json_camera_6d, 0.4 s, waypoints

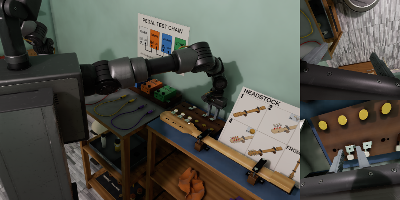R 334 82 1328, -3 85 53, -71 -39 59, 32. L -497 -75 1255, -3 85 53, -94 15 -30, 110. Base. Camera 829, 3 -85 -53
{"right": {"position": [0.334, 0.082, 1.328], "rotation": [-0.705, 0.355, -0.613, -0.708, -0.390, 0.588], "gripper": 0.032}, "left": {"position": [-0.497, -0.075, 1.255], "rotation": [0.330, 0.509, -0.795, -0.943, 0.148, -0.297], "gripper": 0.110}, "base": [0.000, 0.000, 0.000]}

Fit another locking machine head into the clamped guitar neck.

{"right": {"position": [0.333, 0.099, 1.339], "rotation": [-0.705, 0.356, -0.613, -0.708, -0.390, 0.588], "gripper": 0.032}, "left": {"position": [-0.497, -0.075, 1.254], "rotation": [0.330, 0.509, -0.795, -0.943, 0.148, -0.297], "gripper": 0.110}, "base": [0.000, 0.000, 0.000]}
